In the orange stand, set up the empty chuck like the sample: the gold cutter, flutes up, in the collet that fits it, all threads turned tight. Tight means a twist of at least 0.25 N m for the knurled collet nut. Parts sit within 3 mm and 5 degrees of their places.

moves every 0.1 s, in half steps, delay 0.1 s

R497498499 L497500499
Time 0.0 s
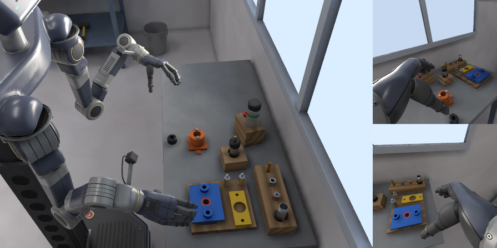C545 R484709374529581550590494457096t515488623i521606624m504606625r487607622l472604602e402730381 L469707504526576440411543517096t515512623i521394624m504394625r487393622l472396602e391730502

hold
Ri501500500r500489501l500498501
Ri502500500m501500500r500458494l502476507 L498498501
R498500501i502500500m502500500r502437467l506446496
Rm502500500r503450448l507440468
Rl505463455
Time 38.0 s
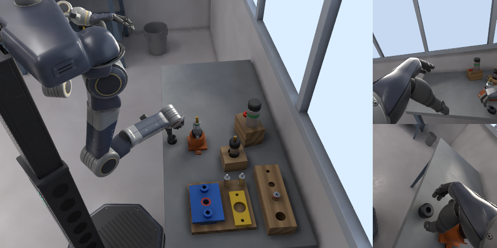C545 R475761491500600500506500600064t515507624i524586625m506586625r490540566l479539559e426699407 L425679552557576470421543457096t515512623i521394624m504394625r487393622l472396602e366701500

R499510498500502500500t500506500i500494500m501495500
R497520499
R497528499502502499500t500506500i500494500m500495500
R499530498t500505500i500495500m500495500
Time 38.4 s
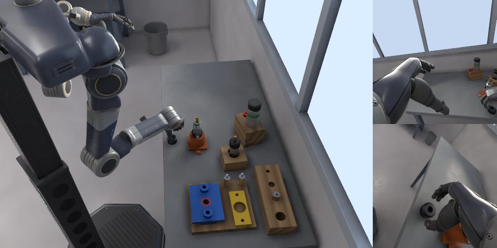C545 R475764491500600500507500600054t515512624i524581625m507582625r490540566l479539559e426699407 L425679552558576470421543457096t515512623i521394624m504394625r487393622l472396602e366701500

R499526498500500500500t500504500i500495500m500495500
R501518497t500504500i500495500m500495500
R501510497t500504500i500496500m500495500
R499504498t500504500i500496500m500495500
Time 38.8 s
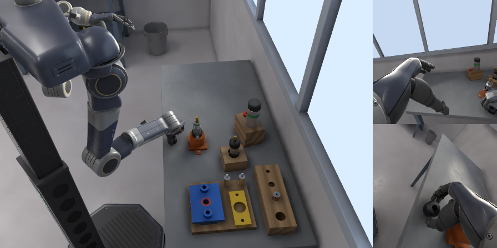C545 R475769491500600500507500600043t515517624i524574625m506576625r490540566l479539559e427700408 L425679552557576470421543457096t515512623i521394624m504394625r487393622l472396602e366701500

Rt500504500i500496500m500495500
R499500498t500504500i500496500m500495500
Rt500501500i500501500m500499500
Rt501508499i499497500m500496499r500500499l500500499
Rt501516497i499493499m500493497r500500497l500500497
Rt501521495i499490498m499490496l501500497
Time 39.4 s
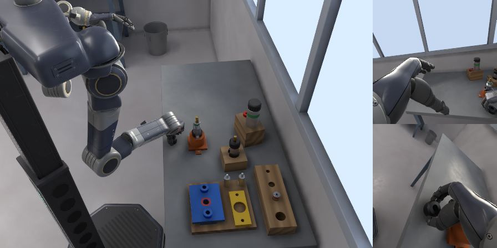C545 R475769491500600500507500600036t515520624i524571625m506572626r490540565l479539559e427700408 L425679552558576470421543457096t515512623i521394624m504394625r487393622l472396602e366701500

Rr500500497
Rt501521495i499489498m500488497r500500497l501501498
R499496498l501501498
R499484498500494500500r500500497l500500498
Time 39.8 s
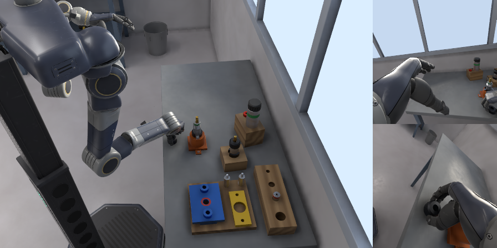C545 R475769491500600500507500600034t515521624i524570625m506571625r490540561l479540555e427700408 L425679552558576470421543457096t515512623i521394624m504394625r487393622l472396602e366701500

R499468498502484499500l500500498
R503454498503470498500m499489496r500501497l500500498
R505446497505458497500
R507440496508450493500l500501498
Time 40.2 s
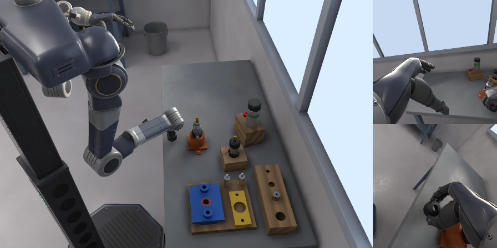C545 R475762491501600502490498600034t515521624i524570626m506571626r491541558l479540553e428700408 L425679552558576470421543457096t515512623i521394624m504394625r487393622l472396602e366701500

R509440495511446491500r499501498
R512442493512446489500
R517442493511448487500
R518444492511448487500r500501499l500501500
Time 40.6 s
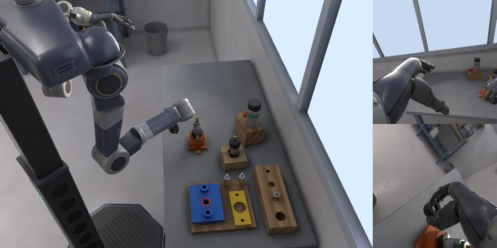C545 R478749490507599511452493587034t515521624i524570626m506571626r490542556l479541551e434701411 L425679552557576470421543457096t515512623i521394624m504394625r487393622l472396602e366701500

R523446492508448486500
R528448493499450489500
R532448496485450494500
R537452496481448499500e611486543
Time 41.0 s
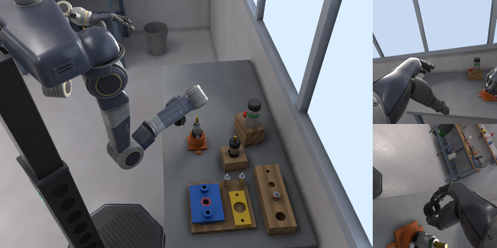C545 R483737489510598517422497562034t515521624i524570626m506571626r490543556l478542551e444702416 L425679552558576470421543457096t515512623i521394624m504394625r487393622l472396602e366701500

R541456495480448502500
R545460491481448504500
R544460494484448504500e603456541
R547468494487450505500e613442517
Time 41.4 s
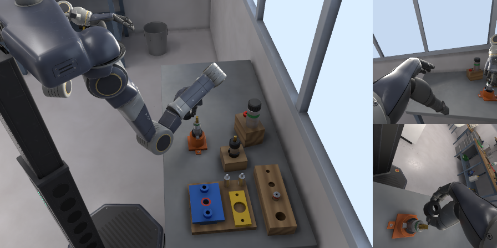C545 R492728488504600506404502526034t515521624i524570626m506571626r490543556l478542551e467697426 L425679552557576470421543457096t515512623i521394624m504394625r487393622l472396602e366701500

R547480490490454503500e611434502
R537496488495464503500e576448501
R523506492498476501500e539470508
R510504497500488500500
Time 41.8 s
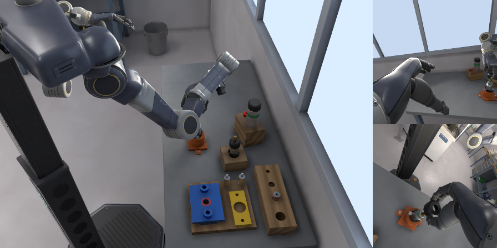C545 R501725486500600500400500495034t515521624i524570626m506571625r490543556l478542551e488685428 L425679552557576470421543457096t515512623i521394624m504394625r487393622l472396602e366701500

R500500500500496500500
hold
hold
R499498498
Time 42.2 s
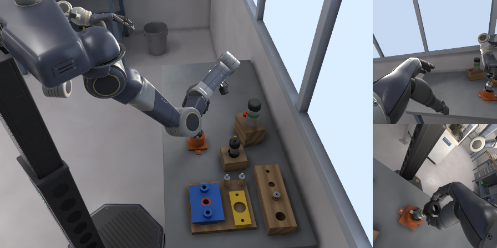C545 R502726486500600500400500491034t515521624i524570626m506571625r490543556l478542551e490683428 L425679552557576470421543457096t515512623i521394624m504394625r487393622l472396602e366701500

hold
R499502498
R498510501t503522494i498490497
R497518502e508494498
R497524499e509494495
R499524498e505496497
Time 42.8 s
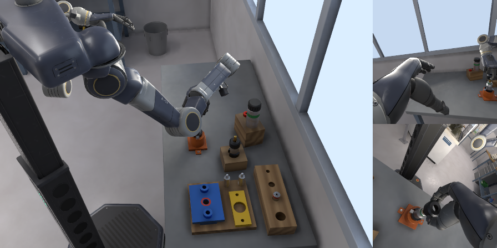C545 R502728486500600500400500491034t516521624i523570625m506571625r490543556l478542551e490683428 L425679552557576470421543457096t515512623i521394624m504394625r487393622l472396602e366701500

R499522498
R499518498t501521495
R497518499
R497512499
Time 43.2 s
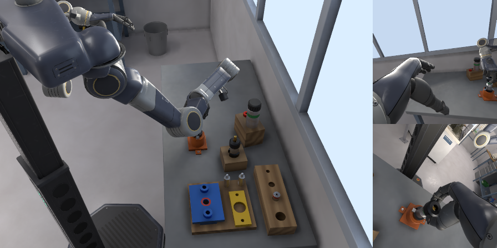C545 R502734486500600500400500492034t516521624i523570625m506571625r490543556l478542551e491683428 L425679552557576470421543457096t515512623i521394624m504394625r487393622l472396602e366701500

R498504497
hold
R499498498
Rt500522495
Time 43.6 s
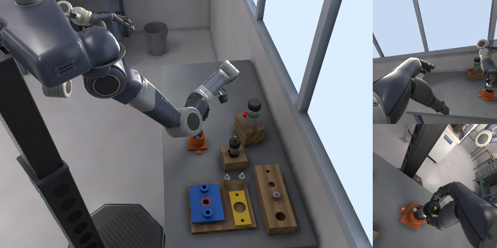C545 R502736486500600500400500492034t516521624i523570625m506570625r490543556l478542551e490683428 L425679552557576470421543457096t515512623i521394624m504394625r487393622l472396602e366701500

R499504498
R499514498
R497520499
R497520499
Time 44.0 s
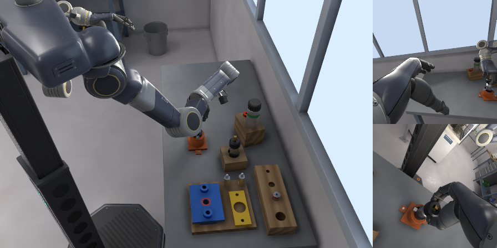C545 R502737486500600500400500492034t515521624i523570625m506571625r490543556l478542551e490683428 L425679552557576470421543457096t515512623i521394624m504394625r487393622l472396602e366701500

R499514498500504500500
R499506498502512499500
R499504498502526499500
R500504500500542500500
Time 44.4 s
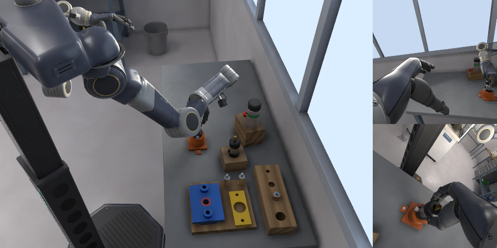C545 R502740486500600500400500495034t515521624i523570625m506571625r490543556l478542551e489684428 L425679552558576470421543457096t515512623i521394624m504394625r487393622l472396602e366701500

R500504500500562500500
R500504500500584500500
R499504498500598500500
R499504498500604500500
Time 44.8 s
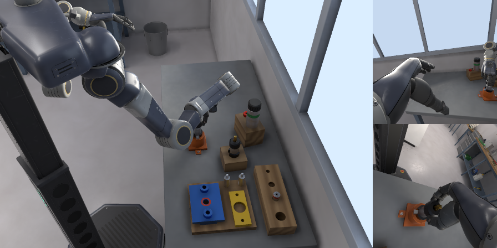C545 R502740486500600500408500539034t515521624i523570625m506571625r490543556l478542551e481691420 L425679552557576470421543457096t515512623i521394624m504394625r487393622l472396602e366701500

R500504500500604500500
R500504500500604500500
R500504500500604500500
R499504498502602499500
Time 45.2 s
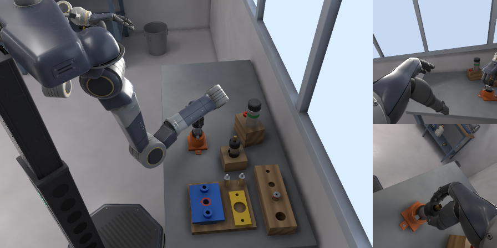C545 R502740487500600500461500592034t514521624i523570625m506571625r490543556l478542551e459700414 L425679552557576470421543457096t515512623i521394624m504394625r487393622l472396602e366701500

R499504498502602499500
R501504497500604500500
R501504497500598500500
R501504497500590500500e447494500
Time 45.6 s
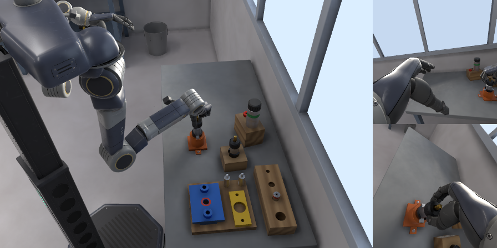C545 R502740487500600500536500593034t513521624i523570625m506571625r490543556l478542551e436701413 L425679552558576470421543457096t515512623i521394624m504394625r487393622l472396602e366701501

R498502497500584500500
R498504497500584500500
R498504497500582500500
R498504497500584500500t504522495i499490498
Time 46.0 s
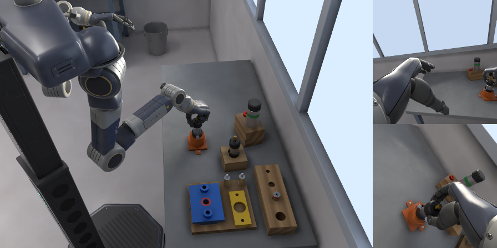C545 R502740487500600500585500552034t513521624i523570625m506571625r490543556l478542551e430701413 L425679552557576470421543457096t515512623i521394624m504394625r487393622l472396602e366701501

R498504497500586500500
R498504497500588500500
R500504496500594500500
R501504497498600501500
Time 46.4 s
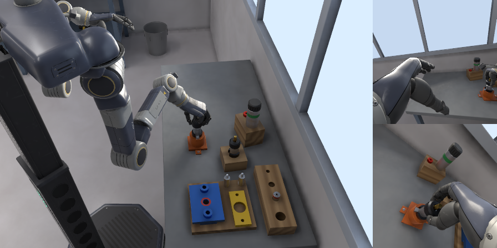C545 R502740487500600501600500492034t514522624i524570625m506571625r490543556l478542551e452701414 L425679552558576470421543457096t515512623i521394624m504394625r487393622l472396602e366701500

R499502498498604501500
R499502498501596502500
R499502498501566502500
R498500501501536502500t505521494e491494537
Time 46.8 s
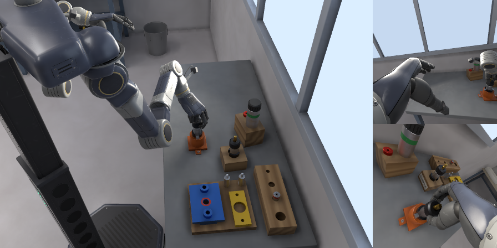C545 R502740487501600501568500427034t514522624i524570625m506571625r490543556l478542551e469696430 L425679552557576470421543457096t515512623i521394624m504394625r487393622l472396602e366701500

R497500499500524500500e459506534
R499500498500522500500e449508535
R499502498500522500500e455502534
R499502498500522500500e463498532
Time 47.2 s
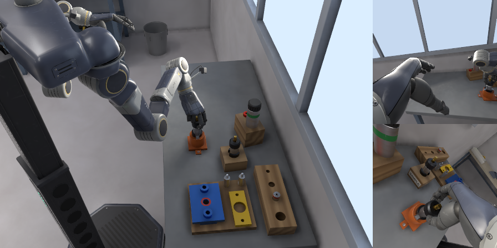C545 R502740487500600501550501414034t515522624i524570625m506571625r490543556l478542551e462696437 L425679552557576470421543457096t515512623i521394624m504394625r487393622l472396602e366701500

R499500498500522500500e470496533
R499502498500520500500e474494531
R499502498500520500500e478492531
R499502498500516500500
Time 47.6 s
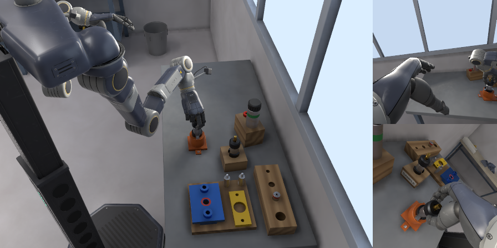C545 R502740487500600500536500407034t515522624i524570625m506571625r490543556l478542551e455695444 L425679552557576470421543457096t515512623i521394624m504394625r487393622l472396602e366701500

hold
hold
R499498498
hold
Rt501521495i499489497m500489497
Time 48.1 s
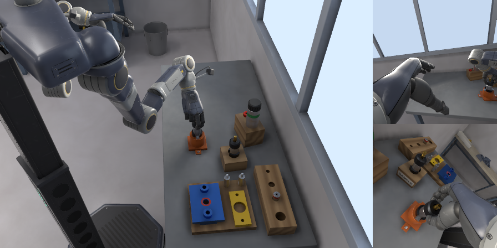C545 R502740487500600500529500404034t516522624i524571625m506571625r490543556l478542551e454695446 L425679552558576470421543457096t515512623i521394624m504394625r487393622l472396602e366701500

hold
hold
R499498498
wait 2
Rt501520495
R499502498500498500500t500510498i499495499m500495499
R499502498500496500500t500499500i500501500m500501500
R499502498500490500500t500498500i500502500m500502500
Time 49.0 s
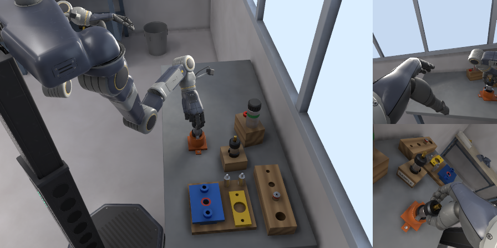C545 R502740487500600500530500405035t516521624i524571625m506571626r490543556l478542551e454695446 L425679552557576470421543457096t515512623i521394624m504394625r487393622l472396602e366701500

R499500498500484500500t500497500i500502500m500503500
R501498497502474499500t500497500i500503500m500503500
R501498497502462499500t500496500i500505500m500505500r500499502l500499502
R501500497500436500500t499497500i500504500r500499503l501497503
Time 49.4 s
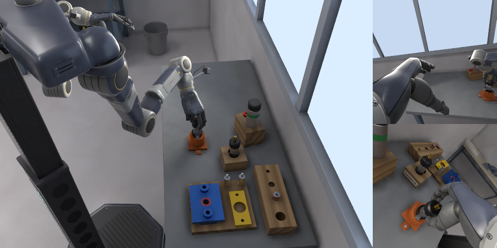C545 R502740487500600500545500411042t516518624i524575625m506575626r490543556l478542551e453696443 L425679552557576470421543457096t515512623i521394624m504394625r487393622l472396602e366701500

R501498497500412500500m500502500r500498507l501498505
R498498497500400500500r500500505l500499503
R498500497500398500500r500499503l500500502
R498500497502398499500r500500502l500500502
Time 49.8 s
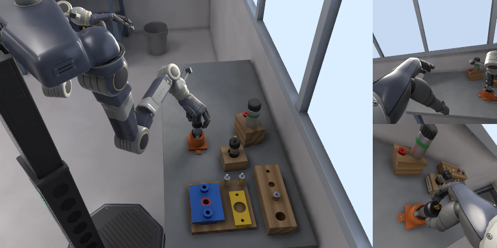C545 R502740487500600500591500458048t515515624i524578625m506578626r490541562l478539556e448701429 L425679552558576470421543457096t515512623i521394624m504394625r487393622l472396602e366701500

R499500498502398499500r500500502
R499500498502402499500r500500502
R499500498502406499500r500500502l501500502
R501498497502412499500
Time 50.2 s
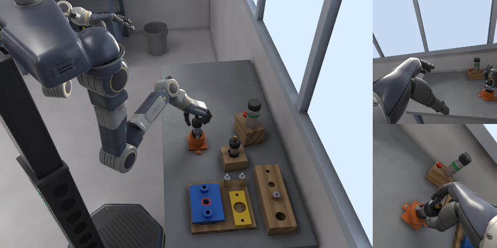C545 R502740487499600500595501532048t515515624i524578625m506578626r490541564l478539558e439702411 L425679552558576470421543457096t515512623i521394624m504394625r487393622l472396602e366701501

R501498497502416499500
R501500497502418499500
R502500499502418499500
R502500499500418500500
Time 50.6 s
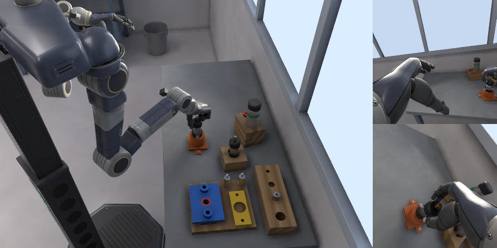C545 R502740486500600500557500582048t515515624i524578625m506578626r490541566l479539559e435701408 L425679552557576470421543457096t515512623i521394624m504394625r487393622l472396602e366701501

R501500497500410500500
R499500498500402500500
R500498500500398500500
R499498498500396500500
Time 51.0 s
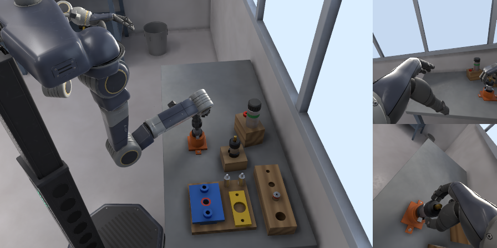C545 R502740487501600500492500600048t515515624i524578625m506578626r490541566l479539559e442702418 L425679552557576470421543457096t515512623i521394624m504394625r487393622l472396602e366701501

R499498498501396502500
R499498498500396500500
R498498497498398501500
R500500496497400499500
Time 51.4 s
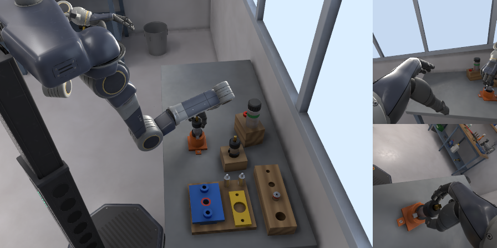C545 R502740487500600501424500564048t515515624i524578625m506578626r490541566l479539559e459698432 L425679552557576470421543457096t515512623i521394624m504394625r487393622l472396602e366701500

R501498497499412498500
R499498498500430500500
R497498499500440500500
R499498498500450500500e535480506
